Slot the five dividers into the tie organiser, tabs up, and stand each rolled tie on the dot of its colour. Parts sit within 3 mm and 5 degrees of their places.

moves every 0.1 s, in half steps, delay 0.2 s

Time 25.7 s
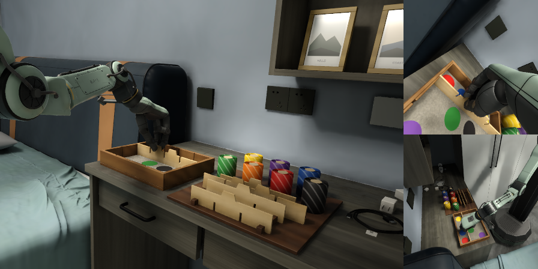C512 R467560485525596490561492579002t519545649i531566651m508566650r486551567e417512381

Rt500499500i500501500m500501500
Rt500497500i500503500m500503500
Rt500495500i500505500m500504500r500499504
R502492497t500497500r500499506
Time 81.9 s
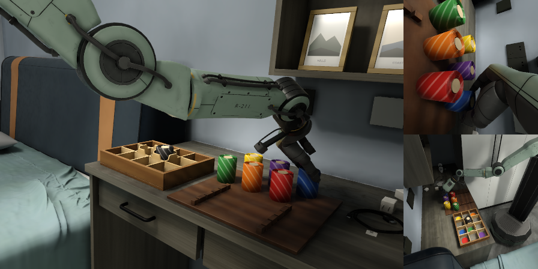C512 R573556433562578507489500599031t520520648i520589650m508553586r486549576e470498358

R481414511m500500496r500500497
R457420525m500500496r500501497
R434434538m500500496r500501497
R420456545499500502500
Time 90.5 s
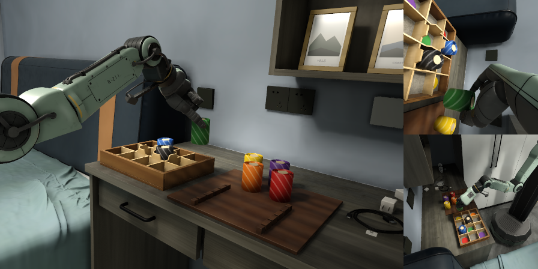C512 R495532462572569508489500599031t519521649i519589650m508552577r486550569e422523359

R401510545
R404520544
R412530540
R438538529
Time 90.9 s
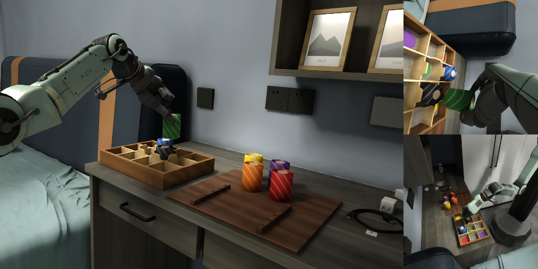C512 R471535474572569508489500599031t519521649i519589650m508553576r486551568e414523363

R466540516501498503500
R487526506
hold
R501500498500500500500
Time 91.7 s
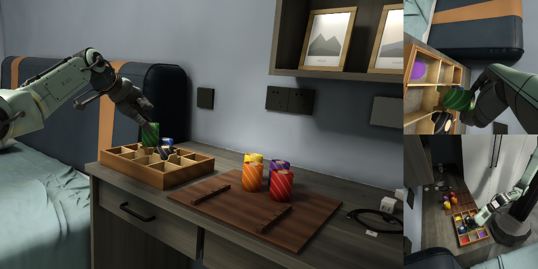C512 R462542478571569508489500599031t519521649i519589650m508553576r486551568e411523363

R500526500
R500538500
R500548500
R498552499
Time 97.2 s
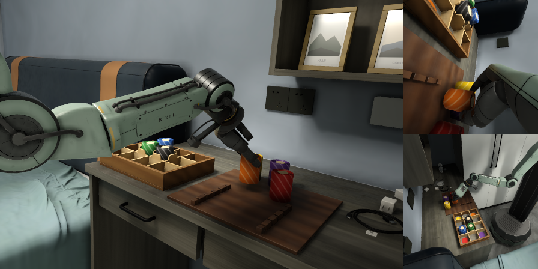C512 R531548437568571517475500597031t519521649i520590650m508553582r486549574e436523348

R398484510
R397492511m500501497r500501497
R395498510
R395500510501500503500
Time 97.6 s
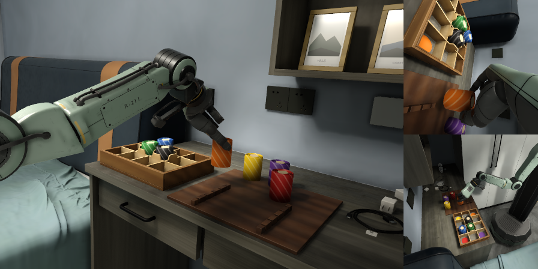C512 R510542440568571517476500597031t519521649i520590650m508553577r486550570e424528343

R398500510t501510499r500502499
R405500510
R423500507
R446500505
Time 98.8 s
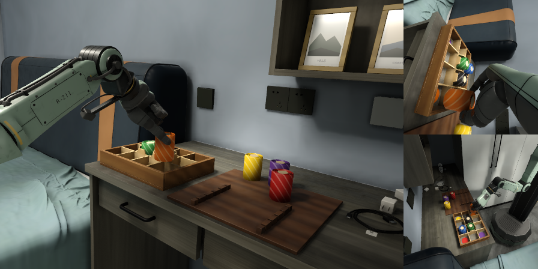C512 R477543443568572517476500597032t520521649i520590650m508554576r486552568e410531335

R498548499
R498552499
R500542500
R500528500t501507499i501493499
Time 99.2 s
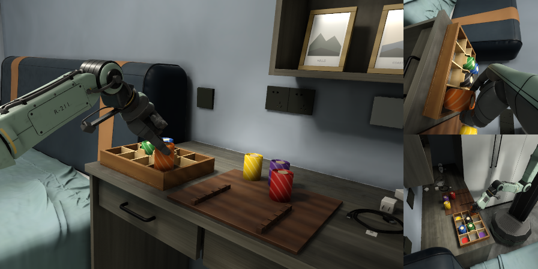C512 R477552443567572517476500597032t520521649i520590650m508554576r486552568e409532333

R501514498t500502500i500498500
Rt500499500i500501500
R498502499
Rt500499500i500501500
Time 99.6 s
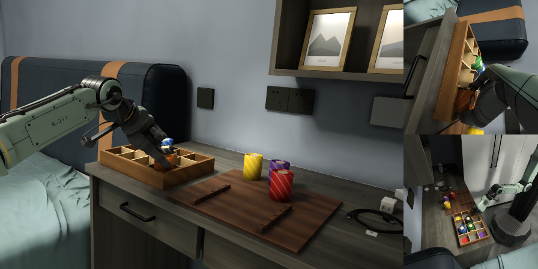C512 R478557443568572517476500597033t520520649i520591650m508554576r486552568e408532332

Rt500499500
Rt500497500i500503500
Rt500495500i500506500m500499504r500498503
R502496501t500500499i500501500m500499507r500498506
R506480502t500498500i500502500m500500507r500499506
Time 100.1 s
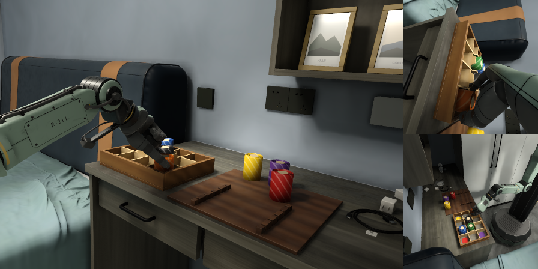C512 R477558443568572517476500597037t519517649i520594650m508554576r486552568e408532332

R515464503t500497500i500503500m500500507r500499506
R546462511501500498500m500500507r500499505
R578470520r500498505
R599480524499500497500r500499503
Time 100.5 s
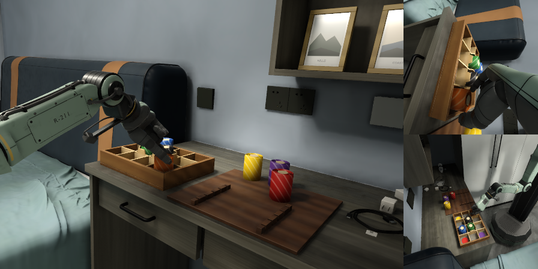C512 R480553444568571517475500597042t520514649i519598650m508552585r486550576e411531335

R605490526
R603494525501500496500
R602496524
R603500525502502497500
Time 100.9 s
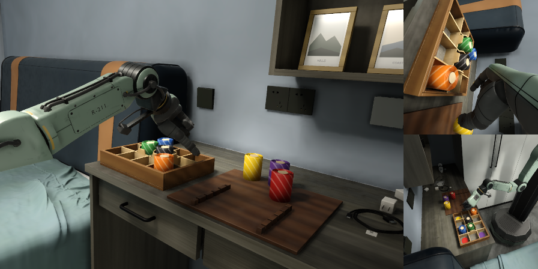C512 R502549449569570517475500597043t520513649i519599650m508553589r486548580e423527347

R605500526502502497500
R602500526501500496500
R596500525
R579500518
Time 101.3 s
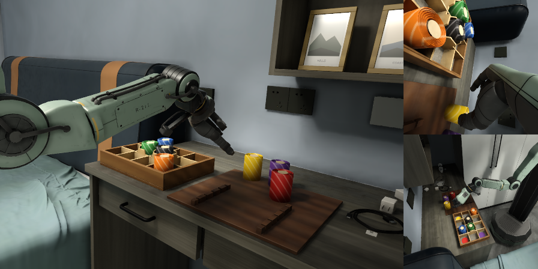C512 R528549455571568517476500597044t520513649i519599650m508553589r486548580e438519356

R558500514501500498500
R531500508
R508500503501500498500
R498500499
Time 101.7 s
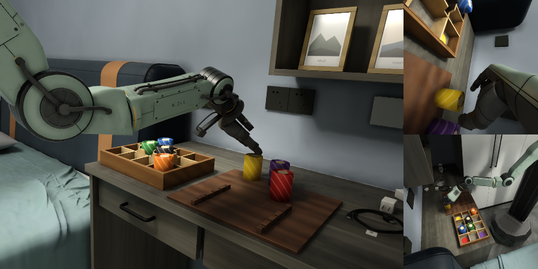C512 R541549458572568517476501597044t520513649i519599650m508553589r486548580e447512362

hold
R500502500
R499514502
R497524501
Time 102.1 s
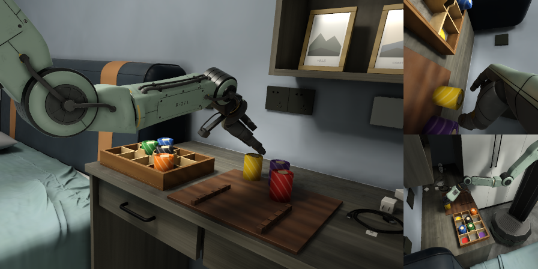C512 R541549458572567518476500597044t520513649i519599650m508553589r486548580e447513362

R497532501
R500534500t500502500i500499500
R500528500t500505500i500495500
R498518499t500505500
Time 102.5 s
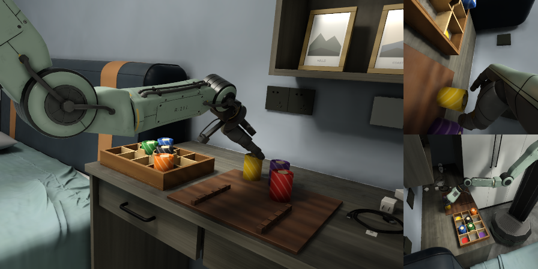C512 R541554458572567517476500597043t520513649i519599650m508553589r486548580e447513362

Rt500504500i500495500
Rt500504500i500495500
R500500500t500504500i500494500
Rt500504500i500494500
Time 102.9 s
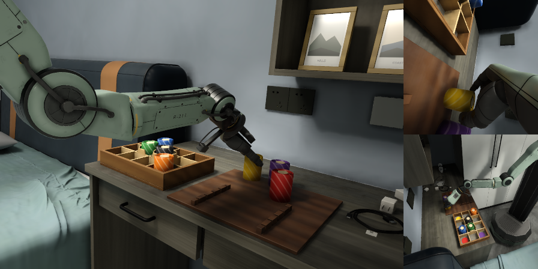C512 R541558458572567518476500597034t519519649i520592650m508553589r486548580e447513361

Rt500502499i500497499
Rt501506499i501494499m500500498r500500498
R500498500t501509499i501492499m500500496r500500496
R497482501i501492499
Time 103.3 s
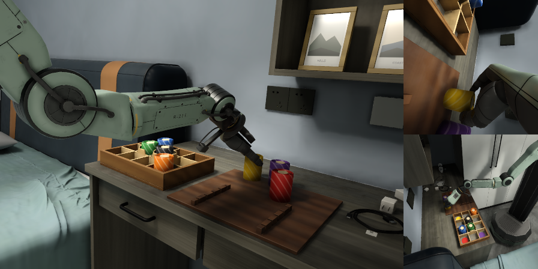C512 R541558458572567518476500597033t519520648i519590650m508553589r486548579e447513361

R493462503t501510499i501491499m500500496r500500496
R474444507m500500496r500500497
R452436511m500500496r500500497
R430448519m500500496r500501497
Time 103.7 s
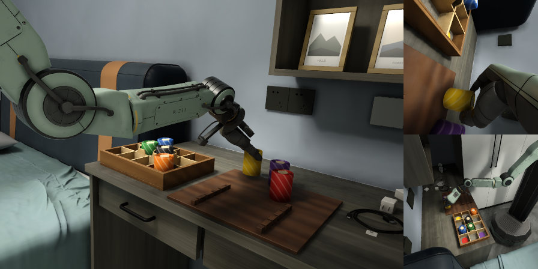C512 R538551459572567518476500597032t520520649i520589650m508553583r487548574e445514361

R414466525
R406484527m500500497r500501497
R406494527m500501497r500501497
R406498527502500501500
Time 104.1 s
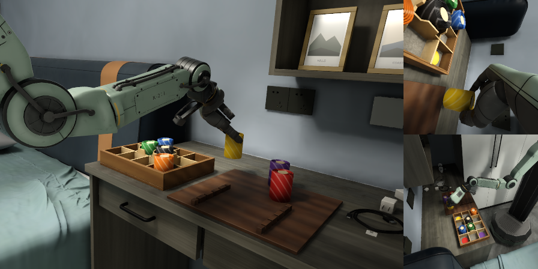C512 R518542464572567517476500597032t520520649i520589650m508553578r486550570e436518361

R410498524m500501498r500501498
R427500519
R448500514
R474502507
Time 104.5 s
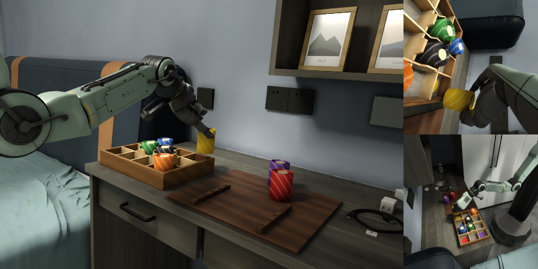C512 R502542469572567518476500597032t520520649i520589650m508554576r486551567e427522360

R493500503
hold
hold
R500506500
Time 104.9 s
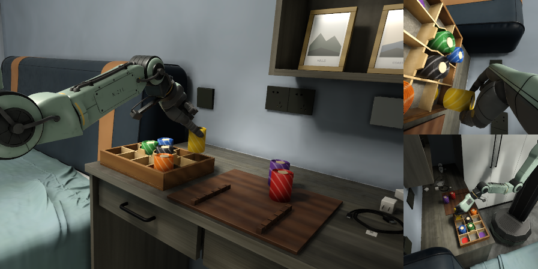C512 R498542470572567518476500597032t520520649i520589650m508554576r486551567e425522360

R500514500
R499528497
R501538498
R500550500
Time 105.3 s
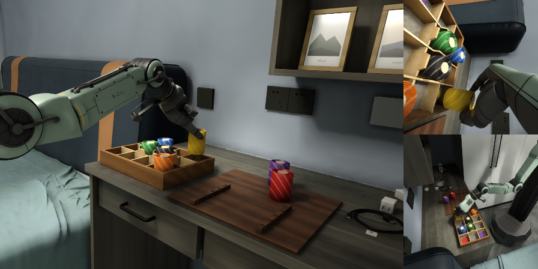C512 R498545470572567518476500597032t520520649i520589650m508554576r486551567e425522359

R498552499
R498542499
R500526500t500507499i501493499r500501500
R500512500t500502500i500498500r500501500
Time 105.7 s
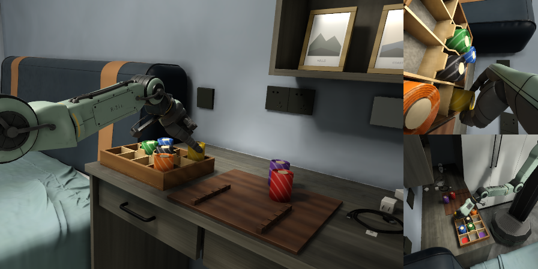C512 R498556470572567518476500597032t520520649i520589650m508554576r486551567e424523357

R500506500t500499500i500501500r500499500
Rr500499500
Rt500499500i500501500
R500500500t500499500
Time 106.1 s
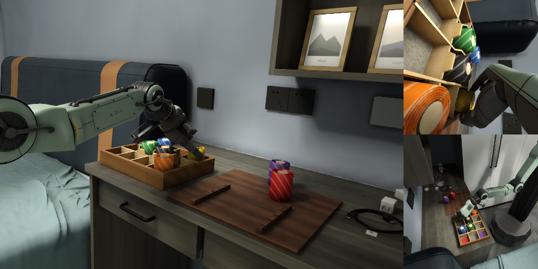C512 R498558470572567518476499597035t519519649i519591650m508554576r486551567e424523357

Rt500497500i500503500
Rt500495500i500506500m500499504r500499504
R500498500t500499500i500502500m500499507r500499506
R502482497t500498500i500503500m500500507r500498508
R510462492t500497500i500503500m500500507r500499507
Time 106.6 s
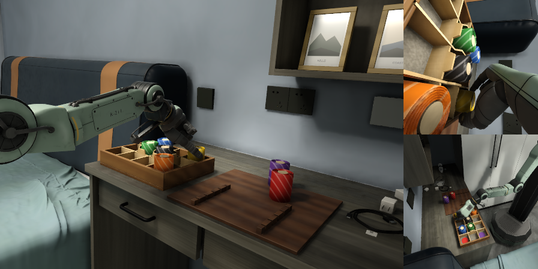C512 R498558470572567518476500597040t519515649i519596650m508553580r486550571e424523357

R531450475t500498500m500500506r500499505
R554446459t500499500i500502500m500499505r500500503
R570458445r500500502
R577472438
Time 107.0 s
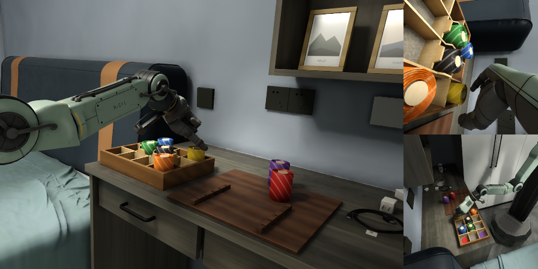C512 R505548464572567518476499597043t519513649i519598650m508553588r487548578e427523356

R579486435498500499500
R582492434
R582498434
R582500434
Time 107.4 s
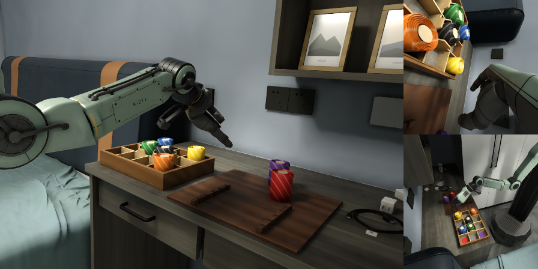C512 R522544450572567518476500597043t519513649i519599650m508552589r487548580e433523352

R582502434
R581504436
R578508436
R574512438
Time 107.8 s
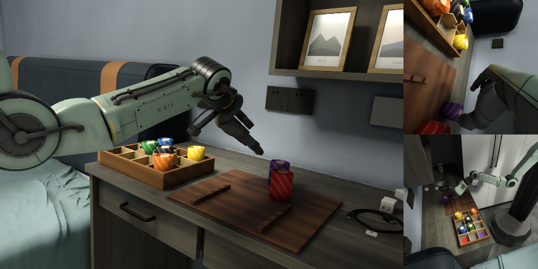C512 R542544434572567518476500597043t519513649i519599650m508552589r487548580e441521348

R558518452
R537524469
R519516486
R505504496
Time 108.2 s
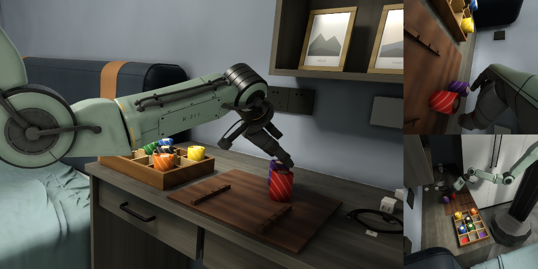C512 R553549424572567518476500597043t519513649i519599650m508552589r487548580e448519345

hold
hold
R498514499
R498528499
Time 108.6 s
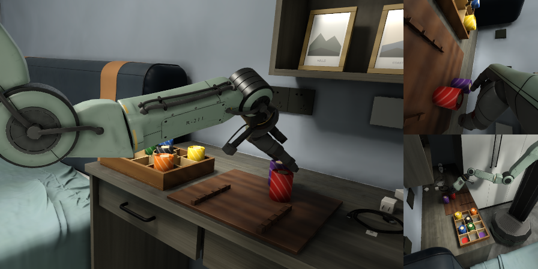C512 R553549424572567518476500597043t519513649i519599650m508552589r487548580e448518345

R498534499
R500534500t500502500i500499500
R500526500t500505500i500495500
R500516500t500505500
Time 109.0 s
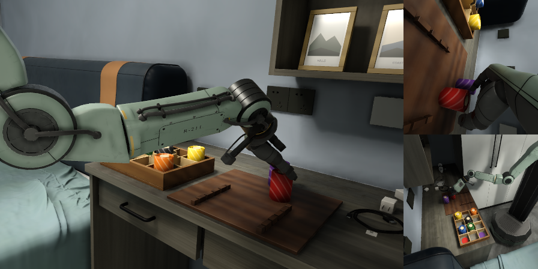C512 R553556424572567518476500597043t519513649i519599650m508552589r487548580e447519345

Rt500505500i500495500
Rt500504500i500495500
R500500500t500504500i500494500
Rt500504500i500499500
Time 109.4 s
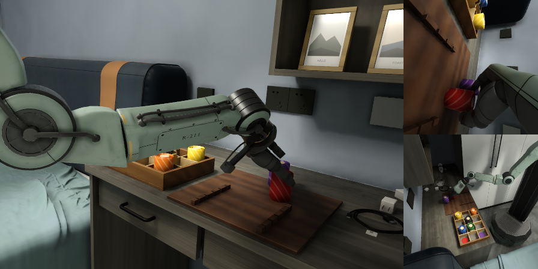C512 R553558424572567518476500597033t519520649i519592650m508552589r487548580e447519345

Rt500502500i500497500
Rt501506499i501493499m500500498r500500497
R500496500t501508499i501490499m500500496r500500496
R499478502
R495454504t501510499i501490499m500500496r500500497
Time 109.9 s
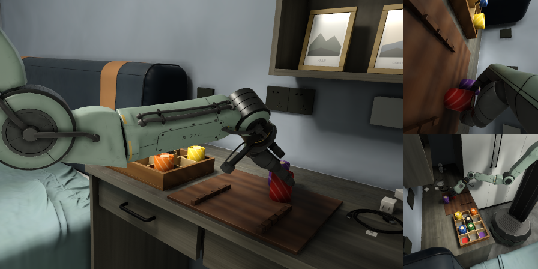C512 R553558424572567518476500597031t519521649i519590650m508552587r487548577e447519345

R484430513m500500496r500500497
R470416524m500500496r500500497
R453420539m500500496r500501497
R438436550m500500496r500501497
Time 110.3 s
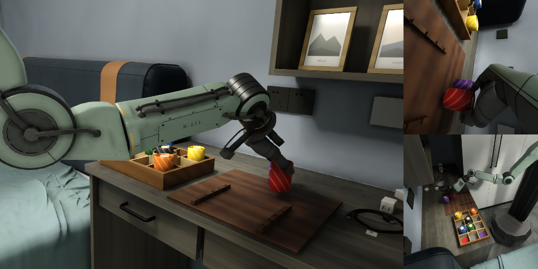C512 R551546426572567518476500597031t520521649i519590650m508552582r487548574e446519346

R426456562
R421472565t500510499m500501497r500501497
R418486566
R416494567
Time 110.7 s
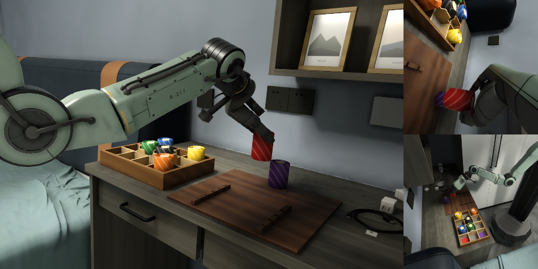C512 R535533440572567518476500597031t520521649i519590650m508553577r487550570e441520351

R416498567m500501499r500502499
R417500568
R417500568
R417500565
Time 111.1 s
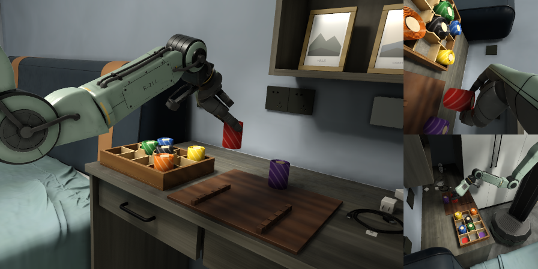C512 R516532455572567517476500597032t519521649i519590650m508554576r486552568e433521356

R417500565502498501500
R416500567
R417500568
R417498568
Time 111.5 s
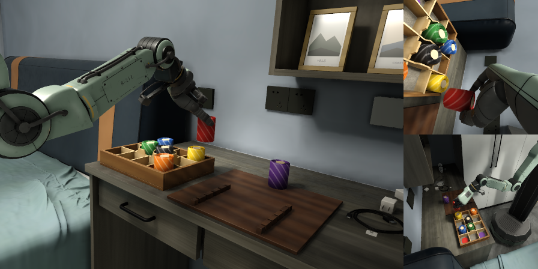C512 R498532469572567518476500597032t519521649i519590650m508554575r486552567e426521362

R417498568
R416500567
R417506565
R417510565
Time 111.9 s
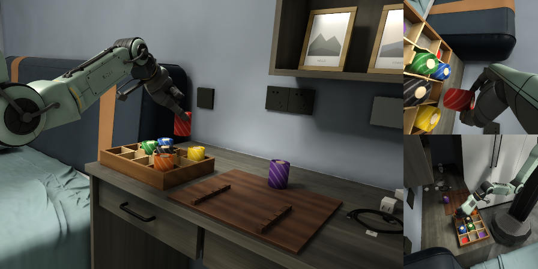C512 R482532483572567518476500597032t519521649i519590650m508554575r486552567e421518370

R421520563
R428530558
R449538541
R472538520
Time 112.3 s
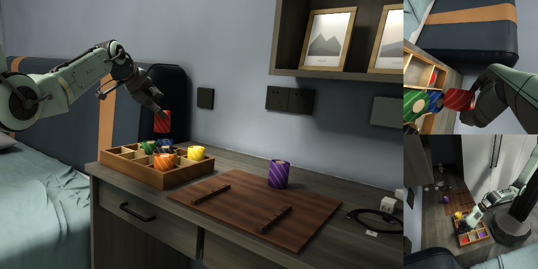C512 R464536497572567518476500597032t519521649i519590650m508554575r486552567e414514378

R490524508
R497508501
hold
hold
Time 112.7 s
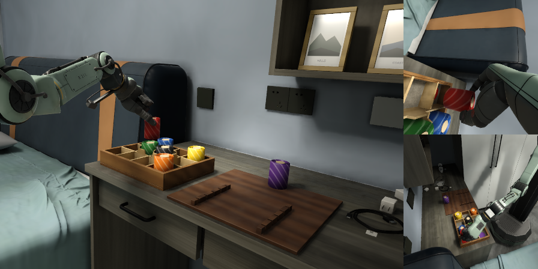C512 R459542502572567518476500597032t519521649i519590650m508554575r486552567e413514379

R503506499
R503514499
R501528498
R498538499
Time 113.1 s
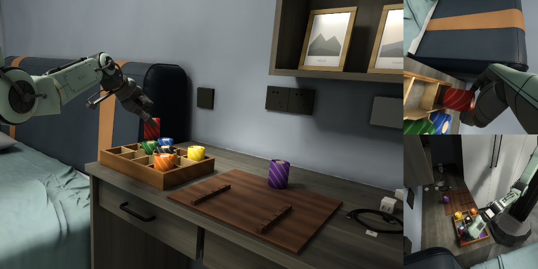C512 R459544501572567518476500597032t519521649i519590650m508554575r486552567e413514379

R498550499
R500552500
R500542500
R500526500t501507499i501493499
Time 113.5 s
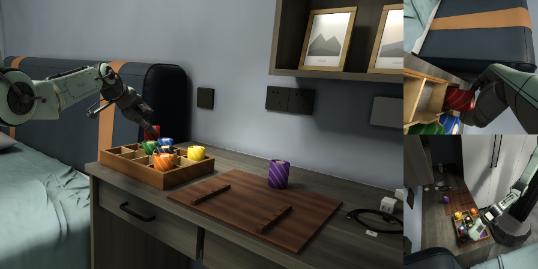C512 R459552501572567518476500597032t519521649i519590650m508554575r486552567e413515378

R498512499t500502500i500497500
R499506497t500499500i500501500
hold
Rt500499500i500501500
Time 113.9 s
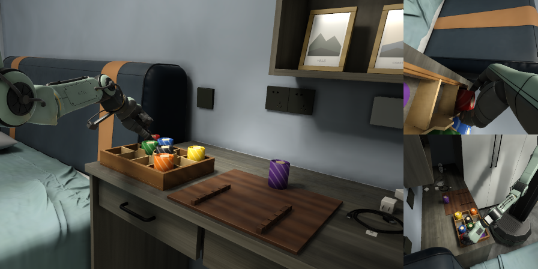C512 R459558501572567519475499597034t519520649i519591650m508554575r486552567e413515378

Rt500499500
Rt500497500i500503500
R500500500t500494500i500507500m500499504r500498503
R500496500t501500500i500502500m500499507r500498506
R506480499t500499500i500502500m500500507r500499506
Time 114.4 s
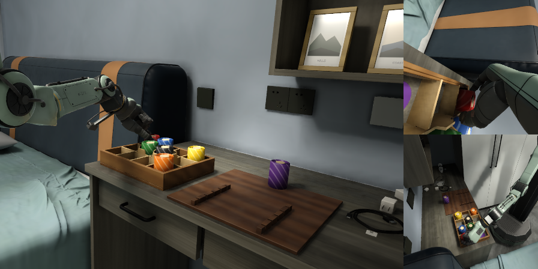C512 R459558501572567518475500597039t519516649i519595650m508554576r487551568e413515378

R514460493t500497500i500503500m500500507r500499507
R539448478t500497500m500499506r500499506
R565446464m500499505r500499504
R586458453r500499502
